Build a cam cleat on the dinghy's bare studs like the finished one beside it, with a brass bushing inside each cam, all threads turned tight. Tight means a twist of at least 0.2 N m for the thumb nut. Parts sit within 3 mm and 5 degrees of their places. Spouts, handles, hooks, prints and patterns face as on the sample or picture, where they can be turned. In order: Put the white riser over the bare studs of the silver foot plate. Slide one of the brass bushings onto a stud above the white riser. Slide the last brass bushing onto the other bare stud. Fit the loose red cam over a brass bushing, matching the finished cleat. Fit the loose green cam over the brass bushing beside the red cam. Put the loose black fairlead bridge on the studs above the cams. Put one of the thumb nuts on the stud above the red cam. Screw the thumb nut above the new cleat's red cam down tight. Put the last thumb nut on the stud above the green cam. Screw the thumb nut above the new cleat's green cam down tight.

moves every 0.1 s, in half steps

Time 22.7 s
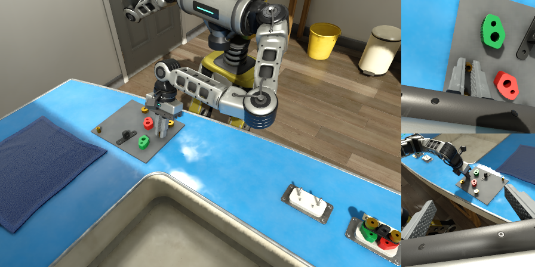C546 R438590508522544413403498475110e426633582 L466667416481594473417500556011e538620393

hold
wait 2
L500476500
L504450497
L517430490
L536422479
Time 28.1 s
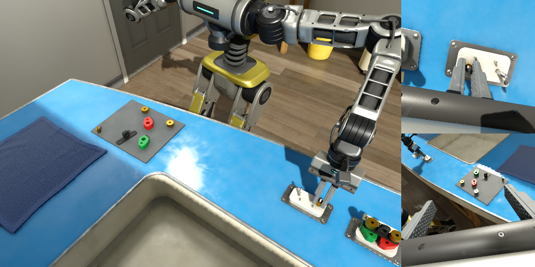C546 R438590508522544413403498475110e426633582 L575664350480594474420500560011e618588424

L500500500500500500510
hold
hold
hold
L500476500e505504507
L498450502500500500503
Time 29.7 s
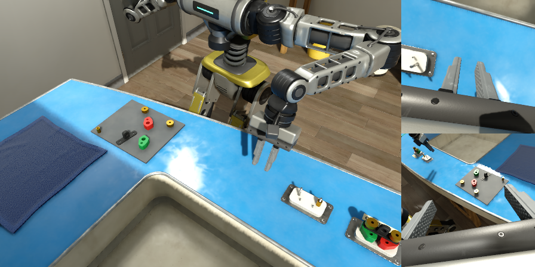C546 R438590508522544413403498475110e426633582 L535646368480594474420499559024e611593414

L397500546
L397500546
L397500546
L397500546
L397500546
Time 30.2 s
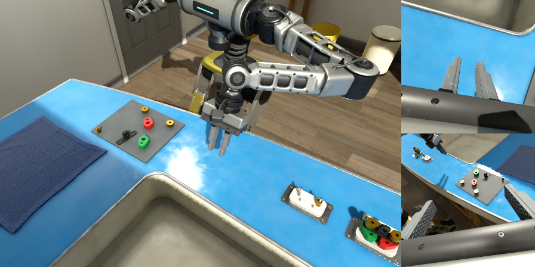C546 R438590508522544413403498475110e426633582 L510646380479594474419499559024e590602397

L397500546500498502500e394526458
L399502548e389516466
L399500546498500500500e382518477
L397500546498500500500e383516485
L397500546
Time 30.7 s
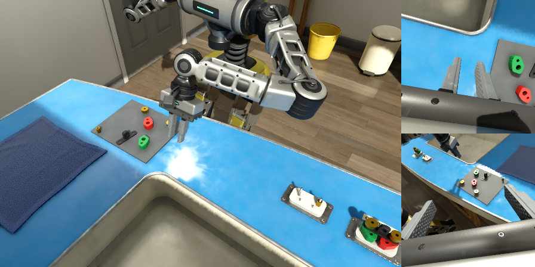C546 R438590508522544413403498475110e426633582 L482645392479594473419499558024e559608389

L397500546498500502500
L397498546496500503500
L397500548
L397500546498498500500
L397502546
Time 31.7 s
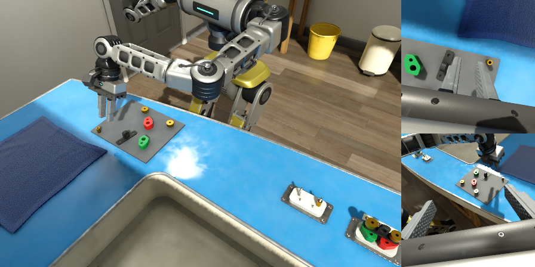C546 R438590508522544413403498475110e425633582 L424649419479593469417500556024e502608410

L435544529498500502500
L460540517
L480524505
L494508501
hold
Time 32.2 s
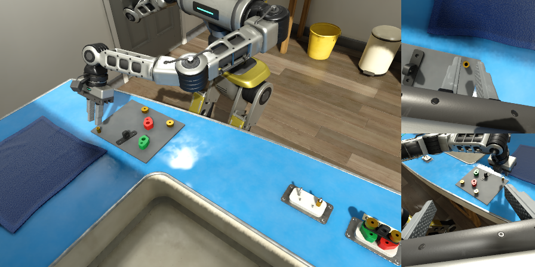C546 R438590508522544413403498475110e425633582 L414657423478592468417500556024e495610420

hold
L502514498
L502526500
L500534500
L500536500
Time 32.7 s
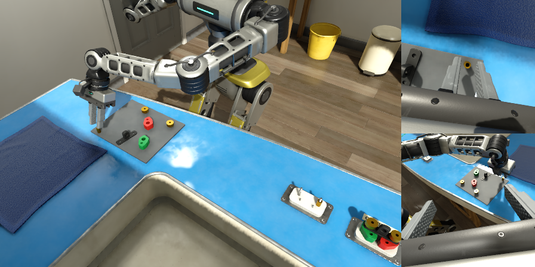C546 R438590508522544413403498475110e426633582 L414662423478592468417500556024e495612420

L500530500
L500522500
hold
L500504500
L500500500500500500476
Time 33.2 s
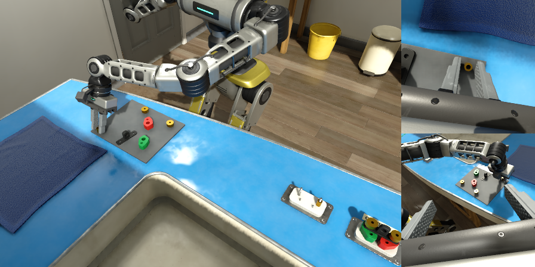C546 R438590508522544413403498475110e425633582 L414666423478592468417500556024e495614421

hold
L500500500
hold
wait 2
L500476500
L504452497500498500500
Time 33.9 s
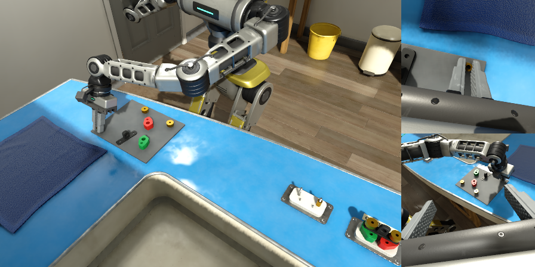C546 R438590508522544413403498475110e425633582 L414665423478592468417500556011e495613421

L519430491500494500500
L538422485502490500500
L563432473502488500500
L584452463502488498500
L597472457502488498500
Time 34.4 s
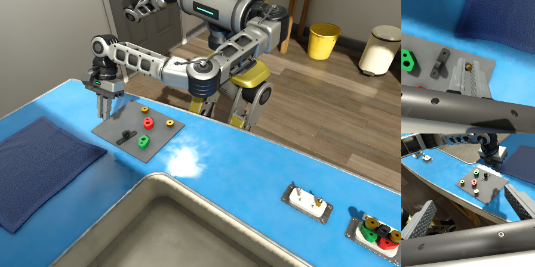C546 R438590508522544413403498475110e426633582 L427647417481592467413499549011e504607409

L601484456502486498500
L603496456502486498500
L603500456500486498500e588492448
L603502456502486498500e593488453
L603502456502488498500e596494461
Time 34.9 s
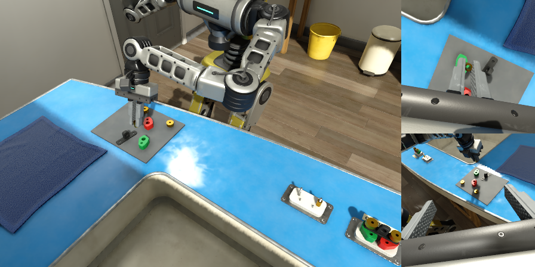C546 R438590508522544413403498475110e426634582 L454645405485593466407499538011e527606394

L603504456502488498500
L603502456500486498500
L603500456500486498500
L601500456500488500500
L601502456502488500500
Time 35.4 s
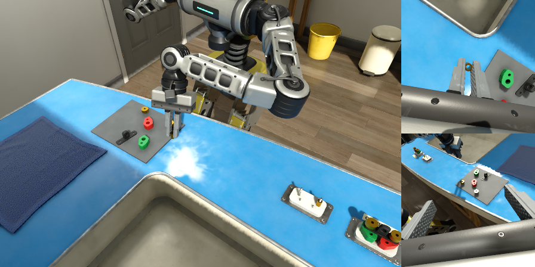C546 R438590508522544413403498475110e426634582 L482645393490593465404499527011e555606388

L601502456502486498500
L601500456500486498500
L601500456500488500500
L601500456500488500500
L601500456500486498500
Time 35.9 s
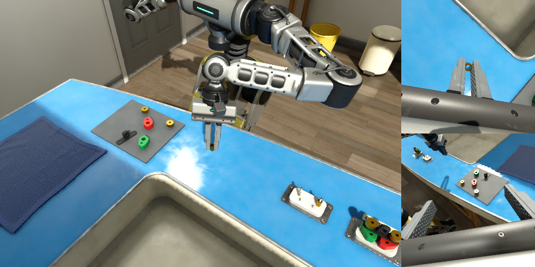C546 R438590508522544413403498475110e426634582 L510645381494593464401499515011e585603394

L601500456498486498500
L603500456498488500500
L603500456500488500500
L601502456500486500500
L601508456498486498500
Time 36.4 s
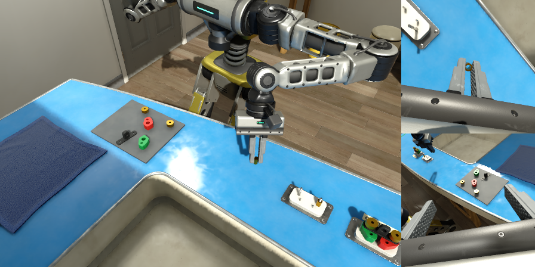C546 R438590508522544413403498475110e426634582 L538645370499593463400500502011e608595410

L601514456498488498500
L597520457498488500500
L590530462498488500500
L567534471498490500500e518492528
L542532482500494500500e510498515
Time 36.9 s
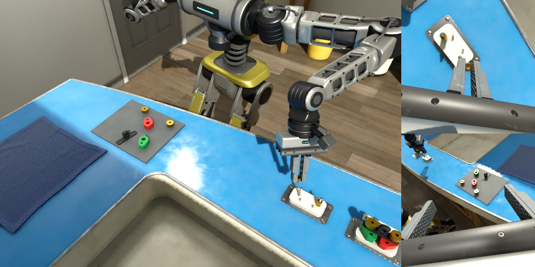C546 R438590508522544413403498475110e426633582 L562652359503592462400500492011e617589423

L519518491e503502504
hold
L500500500
hold
hold
L500504500
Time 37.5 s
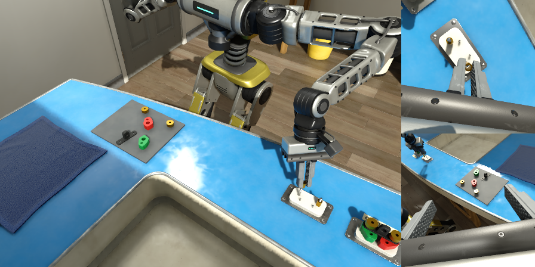C546 R438590508522544413403498475110e426634582 L565655358504592462400500491011e618589423

L498508500
L498512500
L500512500
L500510500
L500510500
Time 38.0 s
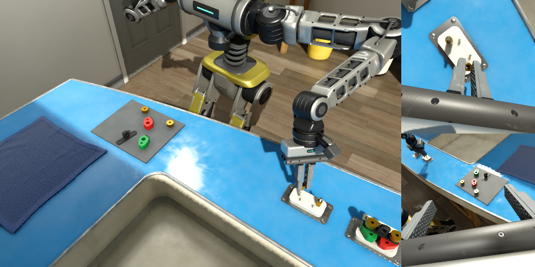C546 R438590508522544413403498475110e426633582 L565657358504592462400500491011e617589423

L500512500
L500512500
L500512500
L500512500
L500510500
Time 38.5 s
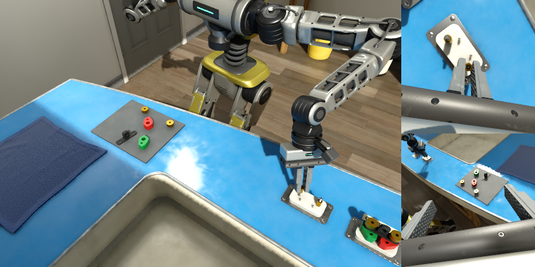C546 R438590508522544413403498475110e426633582 L565661358504592462400500491011e617589422

L500510500
L500512500
L500512500
L500512500
L500508500
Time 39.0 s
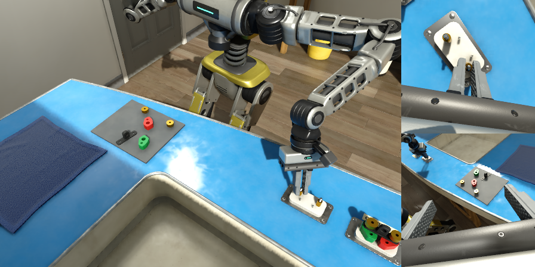C546 R438590508522544413403498475110e426633582 L565664358504592462400500491011e616590421

L500504500
hold
hold
L500500500500500500510
hold
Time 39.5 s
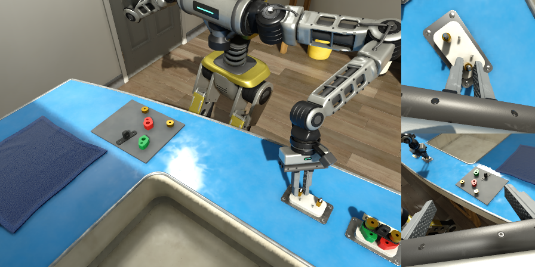C546 R438590508522544413403498475110e426633582 L565664358504592462400500491021e616590421

hold
hold
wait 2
L500478500
L498454500
L493440505500504500500
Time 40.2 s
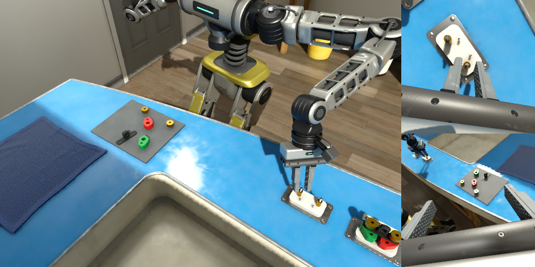C546 R438590508522544413403498475110e426633582 L564658358503592462400500491021e617589422

L480438513502508500530
L456446530504514501500
L429460546504518503500
L414474554504520503500
L411486558504520503500
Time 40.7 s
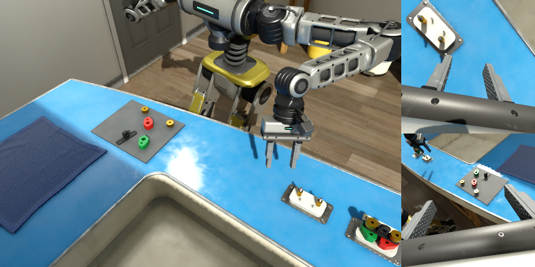C546 R438590508522544413403498475110e426633582 L548646369496594465400498506051e616590420

L409494558505520505500
L409498558505522505500
L409500558503522506500
L409500558503520504500
L411500558503520504500
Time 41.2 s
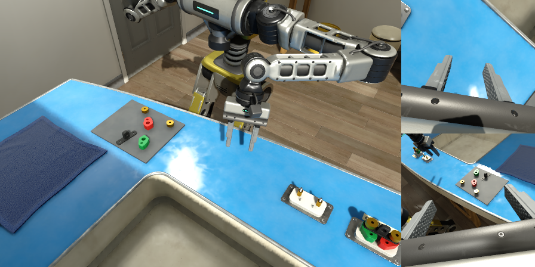C546 R438590508522544413403498475110e426633582 L523646385486594470403494525051e605596407

L409500558501522504500
L409500560500520502500e416524443
L411500558500520502500e407524450
L411500558500520500500e393528456
L411502560500520498500e388526460
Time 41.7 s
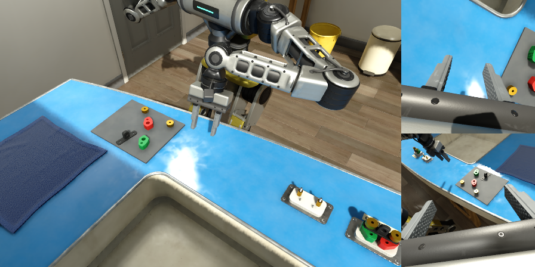C546 R438590508522544413403498475110e426633582 L499646401479594473410492543051e580604393

L411500558498520498500
L411500558498520498500
L411502558497518496500
L413506558497518496500
L413510558497520496500
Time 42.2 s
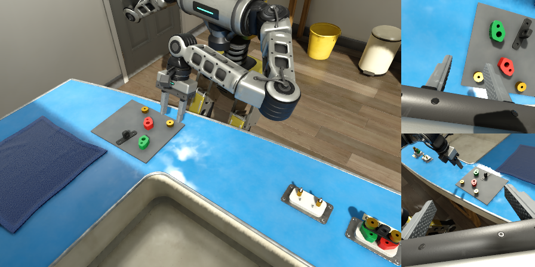C546 R438590508522544413403498475110e426633582 L474647417478594475419497559051e547609389

L413516558497520496500
L417528555498520498500
L426538550498518498500
L446540535498514500500
L467534523498510502500
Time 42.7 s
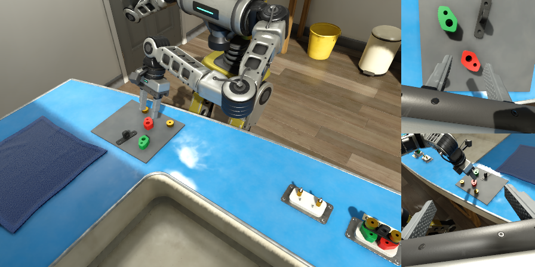C546 R437590508522544413403498475110e426633582 L456655430476594476429500571051e524613396

L485520510500506502500
hold
L500502498500500500500
hold
L502502500
L500512500
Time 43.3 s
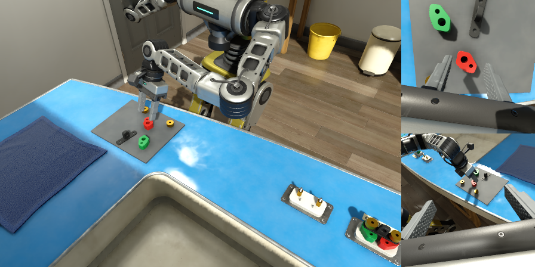C546 R438590508522544413403498475110e426633582 L454657430475594476430500572051e523614397

L500524500
L500532500e504510501
L500534500e504510501
L500530500e504510501
L500522500
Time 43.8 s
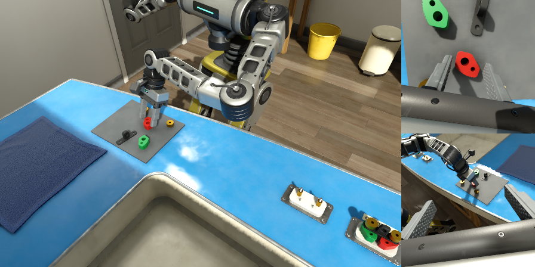C546 R438590508522544413403498475110e426634582 L454665430475594476430500572051e524617398

L500510498
L500504500
hold
L500500500500500500460
L500500500500500500460
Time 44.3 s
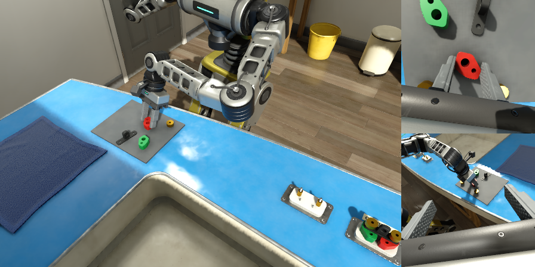C546 R438590508522544413403498475110e426634582 L454666430475594476430500572039e524618398

L500500500500500500461
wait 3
L500476500
L504450497502496500500
L519430489504484499500
L537424477506474497500
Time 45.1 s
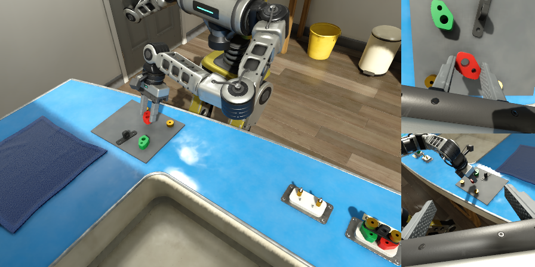C546 R438590508522544413403498475110e426634582 L455659430476594477429499570039e524614396

L559434460508468497500e545456472
L578454445508464497500e570454466
L589472440508462497500e587468470
L593484437508462497500e594488479
L595494437505462495500e603496484
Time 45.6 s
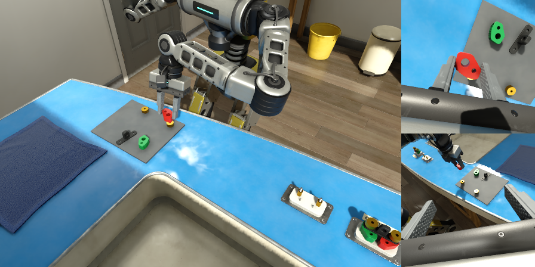C546 R438590508522544413403498475110e426633582 L477645415486596477409497540039e544605389

L595500437503464496500
L595500437503464496500
L593500437504462497500
L593500437501462496500
L592500435501464496500
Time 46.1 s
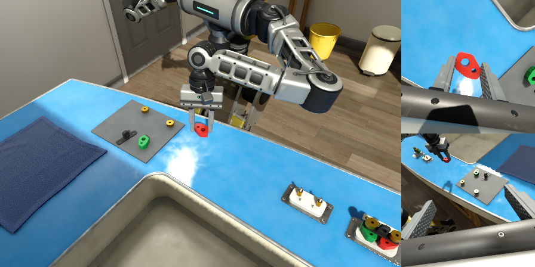C546 R438590508522544413403498475110e426634582 L502645398497597478400499506039e572603390

L595500437501464496500
L595500437499462496500
L593500437497462496500
L593500437497464496500
L593500437497464496500
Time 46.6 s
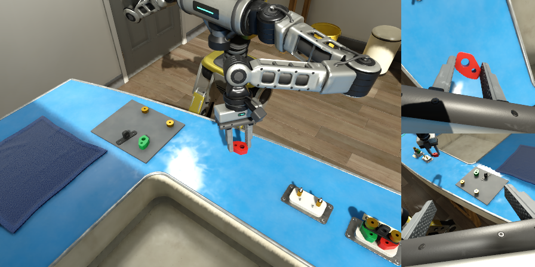C546 R438590508522544413403498475110e426634582 L528645381508597479404502472039e595599400

L592500435496462497500
L594500435496462497500
L595502437496464497500
L593506437494464497500
L593512437493464495500
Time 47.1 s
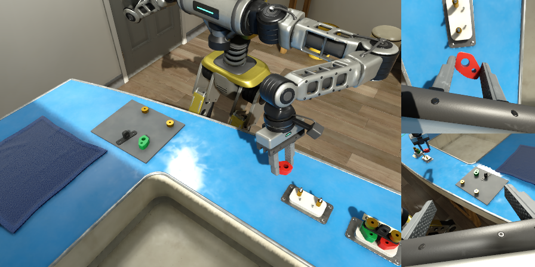C546 R438590508522544413403498475110e426634582 L554646363518596479420502440039e607595409

L589520440491464495500
L583530445492466497500
L563532457494474497500
L539530475496482497500
L517520488496490499500
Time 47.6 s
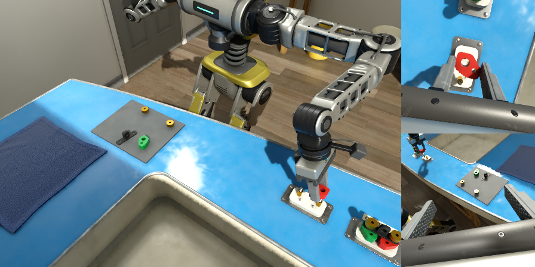C546 R438590508522544413403498475110e426634582 L573653351527594480439501421039e609594412

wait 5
L498500500
hold
hold
hold
L500502500
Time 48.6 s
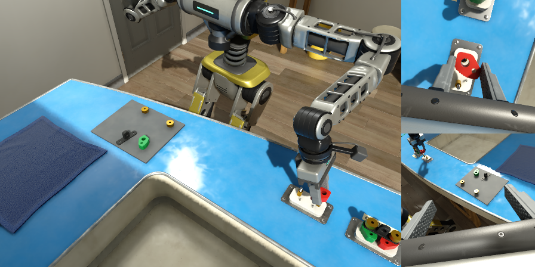C546 R438590508522544413403498475110e426633582 L573654350527594480440500420039e609594412

L500506500
L500510500
L500512500
L500512500
L500512500
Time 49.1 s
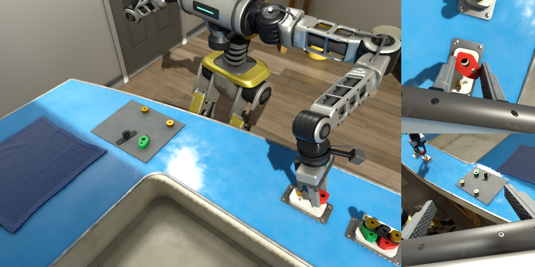C546 R438590508522544413403498475110e426634582 L573657350527594480440500420039e609594411

L500510500
L500510500
L500512500
L500512500
L500510500
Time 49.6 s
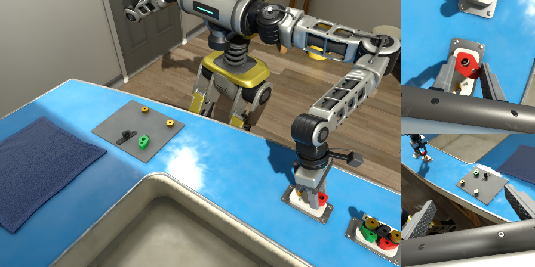C546 R438590508522544413403498475110e426633582 L573660350527594479440500420039e609594411

L500516500
L500502498
L500502500
hold
hold
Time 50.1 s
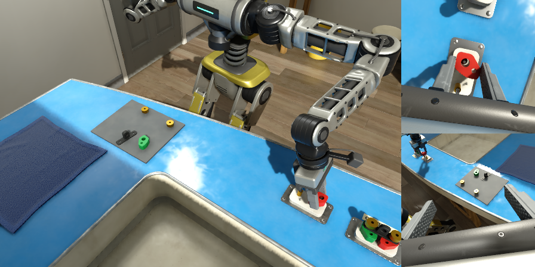C546 R438590508522544413403498475110e426634582 L573660350527594479440500420039e609594411

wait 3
L500500500
L502498500
L502496500
L504498501
L502504502
L502508500
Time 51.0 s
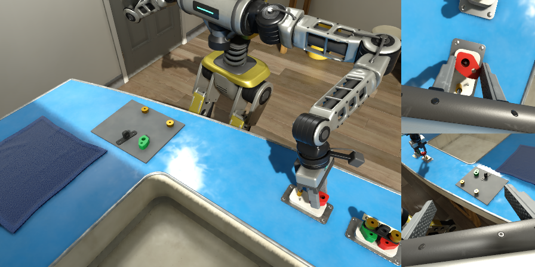C546 R438590508522544413403498475110e426633582 L574660350527594480440500420039e609594411

L500510500
L500516500
L500502500500500500500
L502502500502500500500
hold
